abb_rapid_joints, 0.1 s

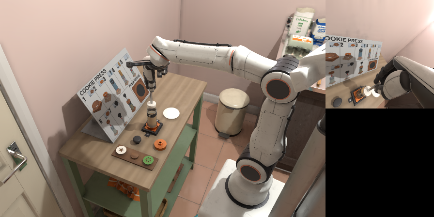R joints 4 -5 108 -48 62 42, 580 -117 280, 0 0 -100, 66 -75 0, 0, tips 21 55 176, 34 76 178, 9 71 178, -15 59 83, -30 58 75. Torso joints 511. Base. Camera 28 691 1057, 38 -62 -68, -85 -52 0
MoveAbsJ [4.4,-5.1,108.3,-48.2,61.7,41.6], vmax, fine, tool0;
g_MoveTo 0.0;
Set_thumb [21.2,55.2,176.3];
Set_index [33.9,75.8,178.2];
Set_middle [8.6,71.2,177.5];
Set_ring [-14.5,59.2,83.1];
Set_little [-30.4,57.6,75.5];
Set_torso [511.1];
Set_base [0.0,0.0,0.0];

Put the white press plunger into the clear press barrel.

MoveAbsJ [5.3,-4.3,108.0,-48.3,60.6,41.6], vmax, fine, tool0;
g_MoveTo 0.4;
Set_thumb [22.2,59.7,175.1];
Set_index [32.7,73.0,176.7];
Set_middle [8.4,69.9,177.0];
Set_ring [-14.8,59.4,82.9];
Set_little [-29.6,57.6,75.3];
